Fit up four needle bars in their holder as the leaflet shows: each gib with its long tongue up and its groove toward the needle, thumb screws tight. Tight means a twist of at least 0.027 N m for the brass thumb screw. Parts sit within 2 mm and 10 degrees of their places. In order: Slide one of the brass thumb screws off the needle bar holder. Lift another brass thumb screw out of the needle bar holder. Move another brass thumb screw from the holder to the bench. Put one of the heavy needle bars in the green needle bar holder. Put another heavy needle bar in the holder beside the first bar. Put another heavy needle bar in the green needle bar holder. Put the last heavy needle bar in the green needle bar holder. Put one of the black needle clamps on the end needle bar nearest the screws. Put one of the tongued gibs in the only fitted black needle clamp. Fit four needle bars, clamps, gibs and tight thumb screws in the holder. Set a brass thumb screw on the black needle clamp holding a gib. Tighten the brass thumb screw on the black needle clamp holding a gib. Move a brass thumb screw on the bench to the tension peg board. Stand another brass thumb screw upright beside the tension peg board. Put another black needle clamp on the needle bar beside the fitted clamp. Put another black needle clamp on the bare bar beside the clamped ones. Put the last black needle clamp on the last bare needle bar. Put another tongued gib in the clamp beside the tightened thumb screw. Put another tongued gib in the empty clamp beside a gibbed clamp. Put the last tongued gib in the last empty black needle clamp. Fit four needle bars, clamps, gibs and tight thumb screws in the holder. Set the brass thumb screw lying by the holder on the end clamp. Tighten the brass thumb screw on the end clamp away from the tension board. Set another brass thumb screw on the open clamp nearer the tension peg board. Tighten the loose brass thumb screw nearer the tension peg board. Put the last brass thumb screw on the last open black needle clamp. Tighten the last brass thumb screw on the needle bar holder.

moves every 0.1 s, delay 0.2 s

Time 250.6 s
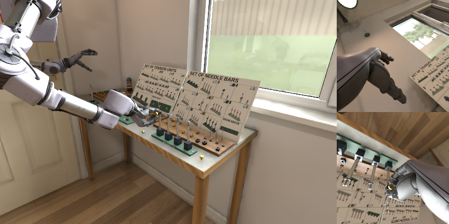C521 R490577449571500570476594525019t515529625i522564625m505564625r489540566l473538560e405516369 L382537574585537538461592498096t515512623i526395624m505394625r484394622l460398603e267519515

R500500500
hold
Rt500504500i500497500m500498501
Rt500506500i500495500m500496501
Ri500495500m500495500
Rt500504499i500498500m500498499
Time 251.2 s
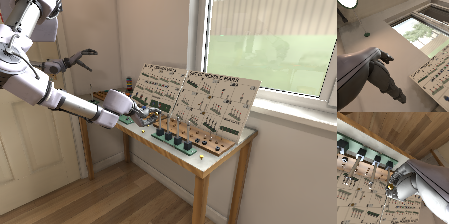C521 R490577449571500570476594524018t515530625i522563625m505564625r489540566l473538560e405515368 L382537574585537538461592498096t515512623i526395624m505394625r484394622l460398603e267519515

Rt500508497i500496498m500497498r500500498l500500498
Rt500506498i500497499m500499499r500500497
R500500500503500503500t501504499l500500497
R499501500509500510500t501505499i500496499m500498500r500500497
